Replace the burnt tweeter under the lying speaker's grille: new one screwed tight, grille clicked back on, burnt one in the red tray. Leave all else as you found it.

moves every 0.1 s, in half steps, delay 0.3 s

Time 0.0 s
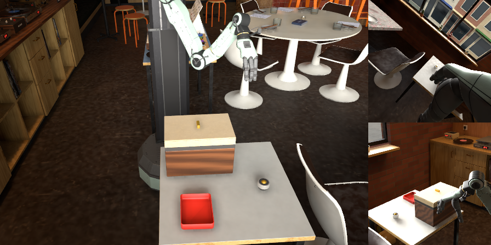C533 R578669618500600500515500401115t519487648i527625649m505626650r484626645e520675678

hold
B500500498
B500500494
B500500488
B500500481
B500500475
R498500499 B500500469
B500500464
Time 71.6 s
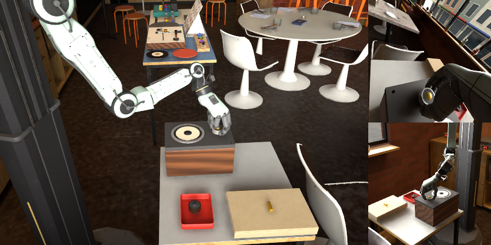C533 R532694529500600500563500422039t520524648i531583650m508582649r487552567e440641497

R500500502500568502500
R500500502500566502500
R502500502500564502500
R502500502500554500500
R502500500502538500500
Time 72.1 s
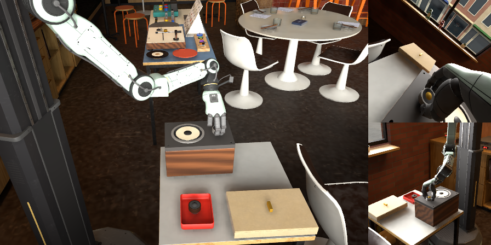C533 R532694529501600500504500400039t520524649i531583650m508582649r487552567e455630508

R502500500502520502500
hold
R502500500500502500500
hold
Rt502516497i499492498m500492497
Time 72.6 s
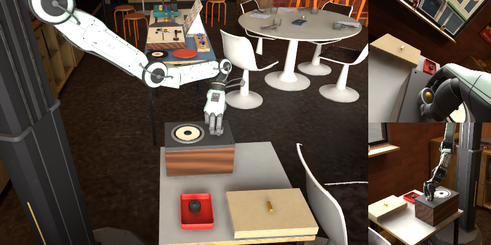C533 R532694529500600500469500405039t520524648i531583650m508582649r487552567e467619513

R502500500500496500500t501506499i499497499m500497499
R502500500500492500500t500499500i500501500m500501500
hold
Ri500501500m500501500
Rt500499500
R500500500500498500500t500498500i500503500m500502500
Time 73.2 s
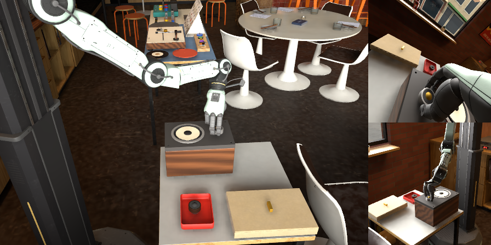C533 R532694529500600500471500404042t520523648i531584650m508583649r487552567e467620513

R500500500500488500500t500494500i500507500m500508500r500499503
R500500500500474500500t500495500i500507500m500511500r500498506
R498500500500456500500t500498500m500507500r500499506
R498500500500442498500t500502500m500502500r500499507
R498500500500436498500t500502500i500501500r500499506
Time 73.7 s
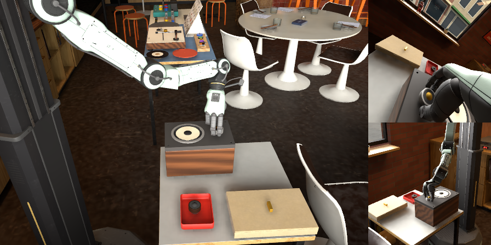C533 R532694529500600500478500402052t520518649i531590650m508589650r487551569e466621512

R498500500500434500500r500498505
R500502498500434500500
R500502498500434498500
R500500500500434498500
R500500500500436498500
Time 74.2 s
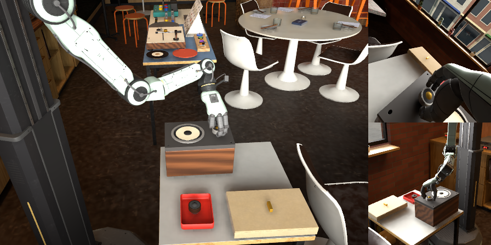C533 R532694529499600500534500406055t520519649i531593650m508593650r487549579e451634506

R500500500502436500500
R500500500502434500500
R500500500500434498500
R498502500500434498500
R498502498502436500500
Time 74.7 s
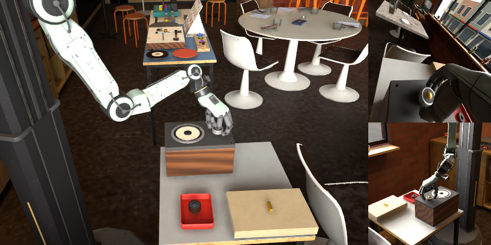C533 R532694530499600500583501444055t520519649i531593650m508593650r487548579e436643494

R500500498502438500500
R502500500502440500500
R502502500502442500500
R500502500502442500500
R498500500500442500500
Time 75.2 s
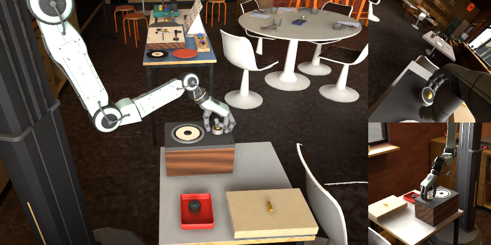C533 R532694529500600500600500502055t520519649i531593650m508593650r487548579e427647484

R500500500500442500500
R502500500502442500500
R500500500502440502500
R500500498500438502500
R500500498500436500500
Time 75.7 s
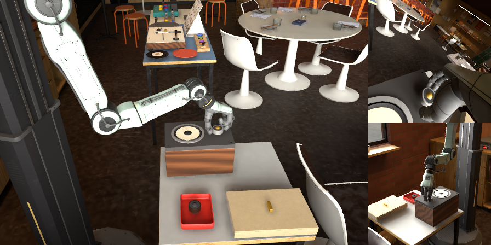C533 R532694530501600500584500555055t520519649i531593650m508593650r487548579e428647480

R500500500500434500500
R500500500500434500500
R500500500500434502500
R502500500500434502500
R502500500498434502500
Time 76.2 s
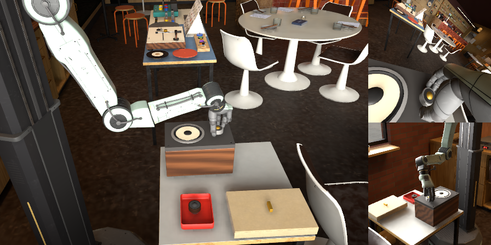C533 R532694530501600500538499592055t520519649i531593650m508593650r487548579e439644480

R500500498498434502500
R500498500500434500500
R500498500500434500500
R500500500498434502500
R500500500498438502500
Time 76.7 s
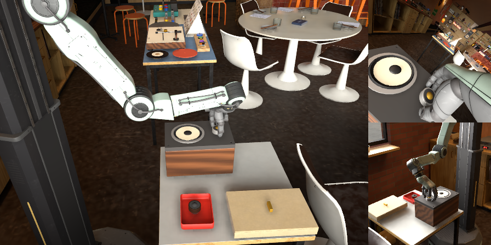C533 R532694529500600500476500597055t520519649i531593650m508593650r487548579e458636483

R500498500500452500500
R500498500500468500500
R498498500498484500500
hold
R500500500500500500500
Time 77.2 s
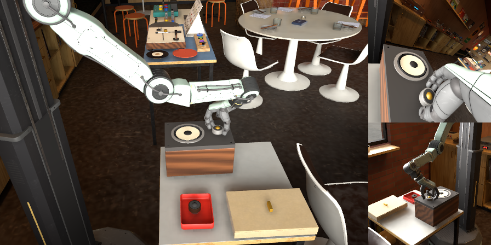C533 R532694529500600501430499571055t520519649i531593650m508593650r487548579e475622489

hold
hold
R500500498500496500500t500502500i500499500m500498500
R500500498500492500500t500505500i500495500m500495500
R500500500
Rt500504500i500495500m500495500
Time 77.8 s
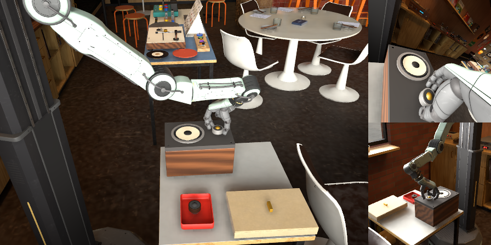C533 R532694530500600500426500568055t520519649i531593650m508593650r487548579e477620490

Rt500504500i500495500m500495500
Rm500495500
Rt500499500i500496500m501500500
R500500500500502500500t500503500i500499500m500498500
R500500500500514500500t500511498i499496499m500495498r500500498
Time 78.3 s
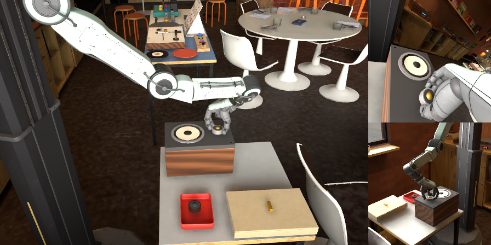C533 R532694529500600500424500565043t520524649i531586650m508587650r487548579e478619491

R500500498500528500500t501519496i499493498m499491497r500500496
R500500498500546500500t501519496i499492498
R500500500500560500500t502519496i499490498m500490497r500500496
R500500500500566500500m500489497r500500497
R500500500500568500500r500500497
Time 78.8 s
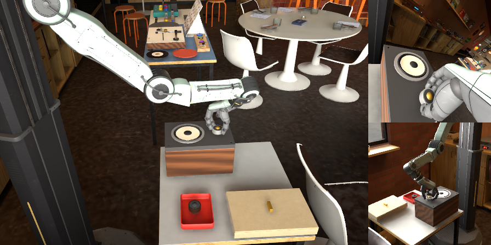C533 R532694529500600500435500576040t519526648i531585650m508586650r487548576e475622489

R500500500500568498500r500501497
R500500498500566498500
R500500498500566498500m500490497r500501497
R500500498500568500500
R500500498500568500500r500501498
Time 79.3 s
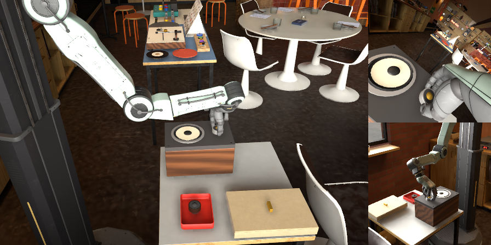C533 R532694530500600500492500600040t520526648i531584650m508585650r487549571e458636483

R500500498500566498500
R500500498500564498500r500502499
R500500498500564500500
R500500498498562500500
R500500498498560498500
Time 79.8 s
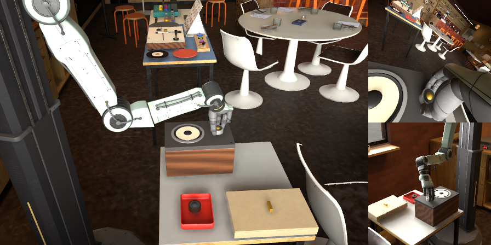C533 R532694530500600501553500585040t520526649i531584650m508586650r487551568e439644480

R500500498498558498500
R500500498500558500500
R500500498500558500500
R500500498498558500500
R500500498498558500500
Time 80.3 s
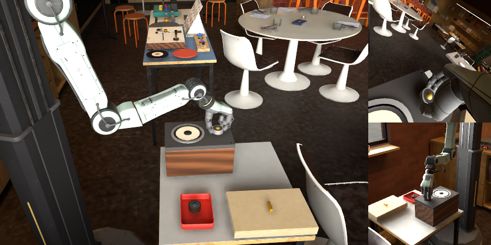C533 R532694530500600501591500542040t521526649i531585650m508585650r487552568e428647480

R498500498500562500500
R498500496500564500500
R500500498498564502500
R500500498498566502500
R498500498500568502500
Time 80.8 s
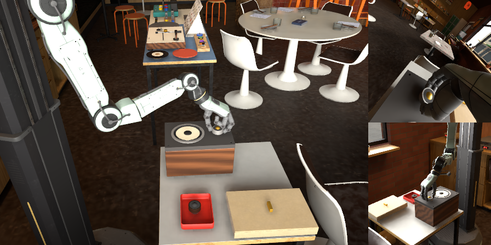C533 R532694530501600501599499487040t521526649i531585650m508585650r487552568e427647484

R498500498500568500500
R498500498498566502500
R498500498500566502500
R498500498500568502500
R498500498500566502500t498519496
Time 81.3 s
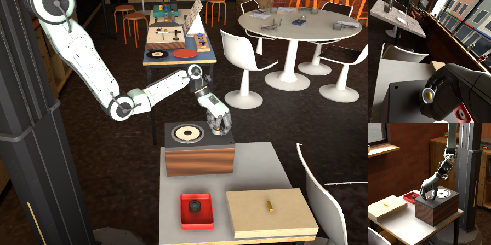C533 R532694530501600501572500430040t522526649i531584650m508585650r487552568e437643494

R498500498500566502500
R498500498500568502500
R498500498500566502500
R498500498500564502500
R498500498500552502500
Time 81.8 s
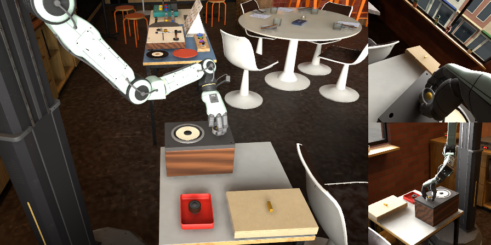C533 R532694530501600500516500401040t521526649i531584650m508585650r487552568e452633506

R498500498502536502500
R496500498502518502500
hold
hold
R498500498500496500500t500516497i499494499m499493498
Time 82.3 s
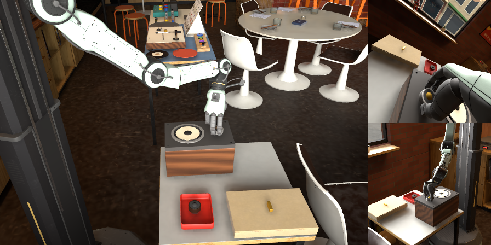C533 R532694530501600500470500405040t520525649i531583650m508585650r487552568e467620513

R498500498500492500500t500506499i500498499m500497499
Rt500499500i500501500m501500500
Rm501501500
Rt499500500i500501500m500502500
R500502500502496502500i500501500
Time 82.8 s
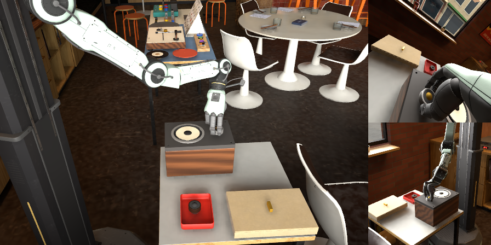C533 R532694529501600499471500404041t521524649i532584650m508584650r487552568e467620513

R500502500502486502500t499499500i500503500m500503500
R500500500500472500500t499495499i500507500m500506500r500499503
R498500502500454498500i500507500m500506500r500497507
R498500500500442498500t499497500i499505500r500497508
R498500500500436500500t500501500r500498507
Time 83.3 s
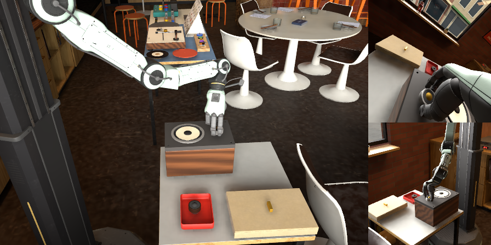C533 R532694529499600500479500402047t520521649i531587650m509588650r487552568e466621512

R500500500500434500500r500500505
R500500500500434498500r500500503
R500500500500434498500
R500500500500434498500
R500502500500434500500
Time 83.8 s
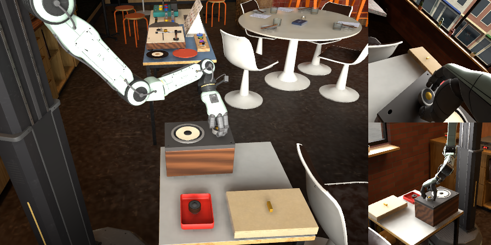C533 R532694529499600500535500406055t520519648i531593650m509593650r487549579e451634505

R500502500502434500500
R500500500502434498500
R500500498502434498500
R500502500500434500500
R500502500500436500500
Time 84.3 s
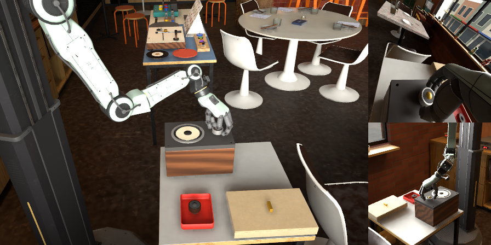C533 R532694529500600500584500445055t520519648i530593650m509593650r487548579e436643494

R500500500502438500500
R500500500502440500500
R500500500502442500500
R500502498502444500500
R500502500502444500500
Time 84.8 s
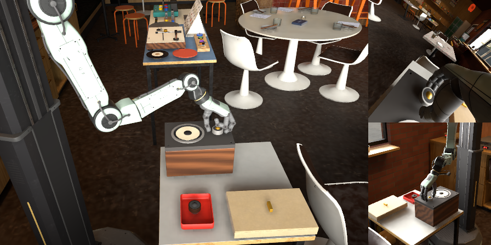C533 R532694530500600499600500503055t520519648i530593650m509593650r487548579e427647484

R500500500502442500500
R502500500500440500500
R502502500500440500500
R500500500500438502500
R500500498500436502500
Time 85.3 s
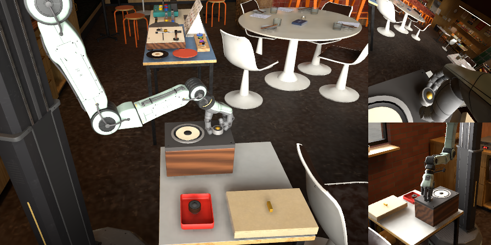C533 R532694529500600500583500555055t520519648i530593650m509593650r487548579e428647480

R500500498500434500500
R500500500500434500500
R500498500500434502500
R502500500500434502500
R502500500500434502500
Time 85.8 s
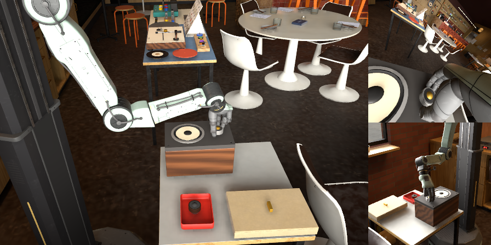C533 R532694529501600500537500593055t520519648i530593650m509593650r487548579e440644480

R500500498500434502500
R500498498500434500500
R500498500498434500500
R500500500498434500500
R500500500498438502500
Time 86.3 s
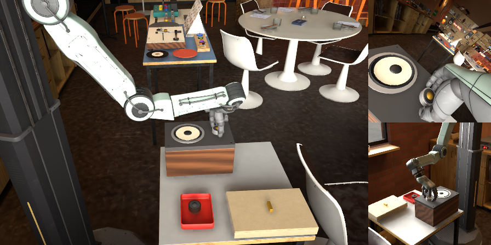C533 R532694529500600501475499597055t520519648i530593650m509593650r487548579e458635483

R500498502500454502500
R500498502500470500500
R498500498500484500500
hold
hold
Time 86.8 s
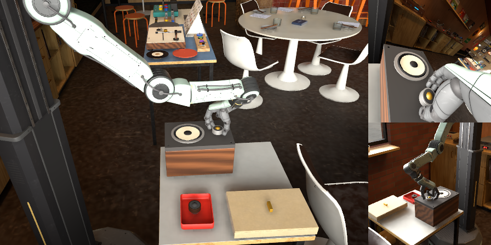C533 R532694530500600501429499571055t520519648i530593650m509593650r487548579e475622489

hold
R500500500498498500500t500502500i500499500m500498500
R500500500498494500500t500505500i500496500m500495500
R500500502500494500500
R500500500t500504500i500496500m500495500
Rt500503500i500496500m500495500
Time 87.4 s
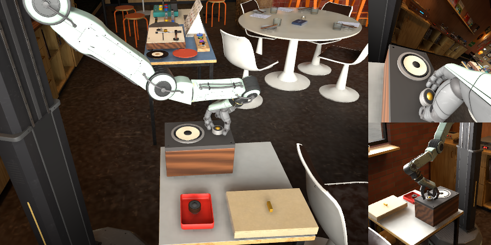C533 R532694529500600500426500567054t520519648i530593650m509592650r487548579e477620491

Rt500498500i500496500m500495500
Ri500496500m499500500
R500500500500502500500i500496500
R502500500500514500500i500496500
R502500498500530500500t500506500i500499500m500497499
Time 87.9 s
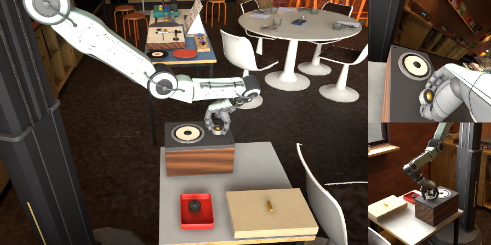C533 R532694529500600500424500565044t520523649i530586650m509586650r487548579e478619491

R500500498500546498500t501516498i499495499m500492498r500500497
R500500500500560498500t502524495i499490497m500488496r500500496
R500500500500566500500t502523494i498488497m500486496
R502500500502568500500t502524494i498487497m500485496r500500497
R502500500502568500500r500500497
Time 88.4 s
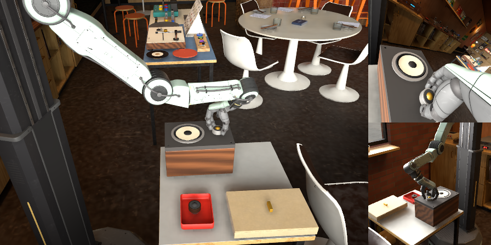C533 R532694529500600500439500579041t520525649i531584650m508586650r487549579e472625488

R500500498500566500500t501524494r500500497
R500500498500566498500r500501497
R502500498500568498500r500501497
R502500498500568500500
R500500498500566500500t500524494r500501497
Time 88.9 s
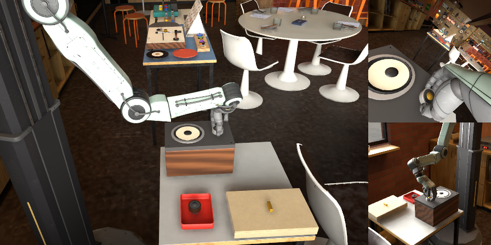C533 R532694530499600500498500600039t521526648i531584650m508585650r487549573e454638482

R500500498498564500500
R502500498498564500500
R500500496498562498500r499502499
R500500496498560498500
R500500496500558500500
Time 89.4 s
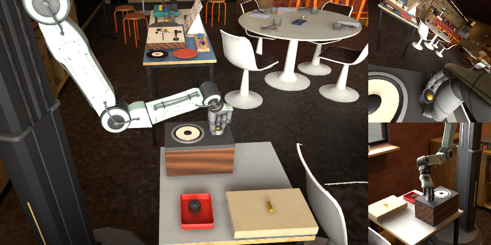C533 R532694530499600501558500582039t520526648i531584650m508585650r487550568e436645480

R500500496500558500500
R500500496498558500500
R500500496498558500500
R500500496498560502500
R500500494498562502500
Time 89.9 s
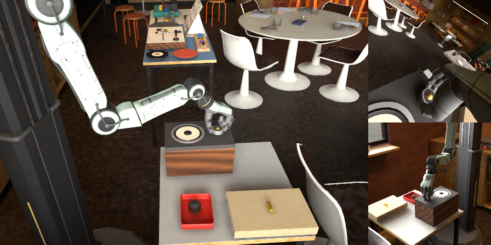C533 R532694530500600501593499537039t521526648i531584650m508585650r486552567e427648480

R498502494498562502500
R498502496496566502500
R498502496496568502500
R498500496498568502500
R498500496498566502500
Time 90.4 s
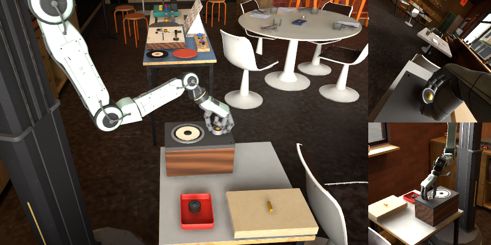C533 R532694530501600502598500481039t521526648i531584650m508585650r486552567e428647485

R498502496498566502500
R496500496498568502500t498524494i499487497
R496500496498568504500
R496502496498568504500
R496500496500568502500
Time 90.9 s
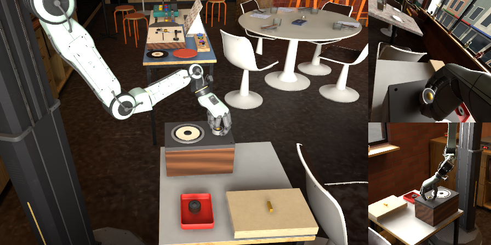C533 R532695530501600501568500426039t521526648i531583650m508585650r486552567e439641497

R494500496500566502500
R494500498500566504500
R494500498500566504500t503525494i497490497m499486495
R492500498500552504500
R492500500500536502500
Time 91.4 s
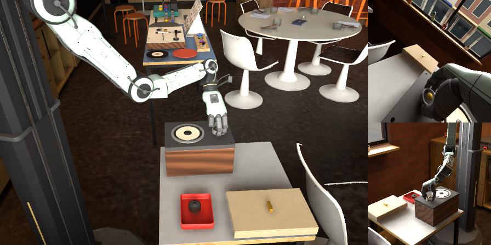C533 R533695530502600501510500401039t518525648i532582650m509585650r486552567e455630508

R490500500500522502500t510525495m498484495
Rt513525495
hold
hold
R496500500502512502500t511526494m500487495
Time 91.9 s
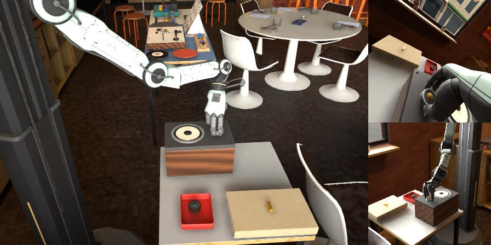C533 R533695529501600500470500405039t513526648i532582649m508585650r486552567e467619513

R496500500502522502500
R498500500500526502500t513526494
R498500500500524502500
hold
Rt516526494i497489497
